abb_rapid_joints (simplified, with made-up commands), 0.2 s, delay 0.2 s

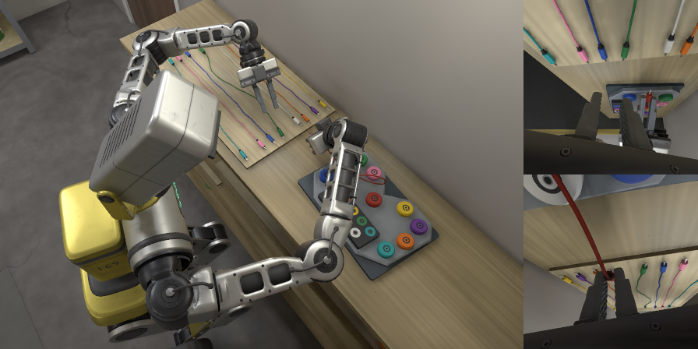R joints 83 7 -69 66 98 -74 131, 514 108 74, -3 62 -79, -97 -21 -13, 11. L joints 76 72 -60 105 -55 77 -63, 419 223 116, 8 -70 -71, 99 -4 15, 24. Torso joints 244. Base. Camera 157 -435 928, 17 48 -86, 94 -35 -1
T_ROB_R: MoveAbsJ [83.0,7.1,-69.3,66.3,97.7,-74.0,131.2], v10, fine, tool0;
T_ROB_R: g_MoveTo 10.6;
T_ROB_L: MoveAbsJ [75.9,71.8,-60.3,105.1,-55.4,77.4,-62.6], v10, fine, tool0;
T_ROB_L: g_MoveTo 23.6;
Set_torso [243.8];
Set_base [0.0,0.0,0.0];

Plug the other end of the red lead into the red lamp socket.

T_ROB_R: MoveAbsJ [94.1,7.5,-74.1,65.3,94.1,-84.6,117.7], v300, fine, tool0;
T_ROB_R: g_MoveTo 0.3;
T_ROB_L: MoveAbsJ [74.6,70.4,-61.0,104.4,-55.4,74.2,-59.2], v40, fine, tool0;
Set_torso [244.9];
